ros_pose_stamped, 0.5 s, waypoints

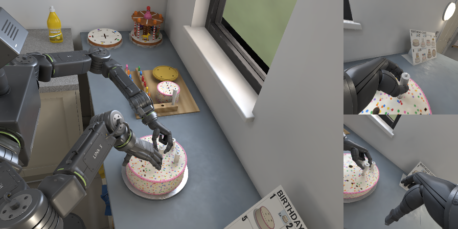R 462 -181 1181, 0 0 -100, 100 0 0, 81, tips 13 -10 103, 18 89 104, 3 90 105, -11 90 102, -24 88 86. L 558 -25 1050, -12 -76 -64, -99 16 0, 16, tips 13 -24 104, 20 -53 105, 6 -53 105, -9 -35 48, -18 -35 43. Base. Camera 371 -753 1909, 20 72 -67, 98 -16 12
right_pose: {position: {x: 0.4618, y: -0.1813, z: 1.1814}, orientation: {x: -0.708, y: -0.707, z: -0.001, w: 0.000}}
right_gripper: {position: 0.0806}
right_thumb: {thumb_x: 0.0125, thumb_y: -0.0104, thumb_z: 0.1033}
right_index: {index_x: 0.0177, index_y: 0.0890, index_z: 0.1043}
right_middle: {middle_x: 0.0033, middle_y: 0.0896, middle_z: 0.1053}
right_ring: {ring_x: -0.0105, ring_y: 0.0899, ring_z: 0.1022}
right_little: {little_x: -0.0237, little_y: 0.0878, little_z: 0.0858}
left_pose: {position: {x: 0.5579, y: -0.0247, z: 1.0498}, orientation: {x: 0.586, y: -0.689, z: 0.276, w: 0.325}}
left_gripper: {position: 0.0164}
left_thumb: {thumb_x: 0.0132, thumb_y: -0.0240, thumb_z: 0.1041}
left_index: {index_x: 0.0196, index_y: -0.0532, index_z: 0.1049}
left_middle: {middle_x: 0.0056, middle_y: -0.0527, middle_z: 0.1048}
left_ring: {ring_x: -0.0085, ring_y: -0.0351, ring_z: 0.0478}
left_little: {little_x: -0.0181, little_y: -0.0347, little_z: 0.0430}
base: {forward: 0.0000, left: 0.0000, turn_left: 0.000}

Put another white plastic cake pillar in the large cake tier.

right_pose: {position: {x: 0.4620, y: -0.1822, z: 1.1812}, orientation: {x: -0.708, y: -0.707, z: 0.001, w: 0.000}}
left_pose: {position: {x: 0.5572, y: -0.0251, z: 1.0078}, orientation: {x: 0.586, y: -0.688, z: 0.278, w: 0.326}}
left_gripper: {position: 0.0016}
left_thumb: {thumb_x: 0.0132, thumb_y: -0.0260, thumb_z: 0.1041}
left_index: {index_x: 0.0196, index_y: -0.0523, index_z: 0.1049}
left_middle: {middle_x: 0.0056, middle_y: -0.0517, middle_z: 0.1048}
left_ring: {ring_x: -0.0088, ring_y: -0.0345, ring_z: 0.0486}
left_little: {little_x: -0.0175, little_y: -0.0338, little_z: 0.0438}
base: {forward: -0.0001, left: 0.0003, turn_left: 0.000}
